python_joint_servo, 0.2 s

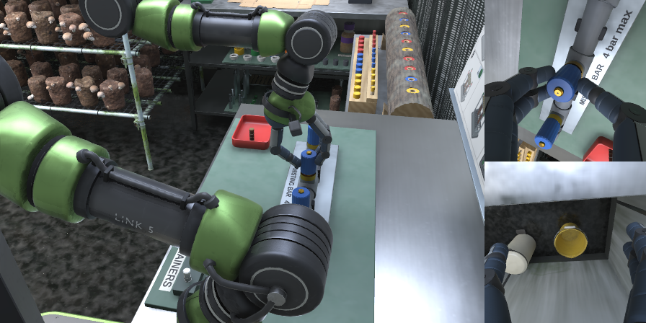R joints 5 44 32 -3 -116 -5, 625 -270 88, 0 0 -100, 100 0 0, 126, tips 0 -75 146, 12 74 147, -12 74 147. L joints -6 36 54 6 -111 17, 679 162 117, 31 6 -95, -93 -17 -31, 23, tips 0 21 145, 12 -19 146, -12 -19 146. Torso joints 829. Base. Camera 728 -549 617, -20 79 -58, 98 21 -4
right.servo_j([0.081, 0.775, 0.560, -0.058, -2.030, -0.088])
right.gripper.move(0.126)
right.move_thumb(0.000, -0.075, 0.146)
right.move_index(0.012, 0.074, 0.147)
right.move_middle(-0.012, 0.074, 0.147)
left.servo_j([-0.102, 0.631, 0.943, 0.104, -1.935, 0.298])
left.gripper.move(0.023)
left.move_thumb(0.000, 0.021, 0.145)
left.move_index(0.012, -0.019, 0.146)
left.move_middle(-0.012, -0.019, 0.146)
torso.move(0.829)
base.move(0.000, 0.000, 0.000)

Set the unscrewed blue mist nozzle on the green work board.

left.servo_j([-0.104, 0.640, 0.932, 0.314, -1.786, 0.986])
left.gripper.move(0.008)
left.move_thumb(0.000, 0.012, 0.142)
left.move_index(0.012, -0.012, 0.144)
left.move_middle(-0.012, -0.012, 0.144)
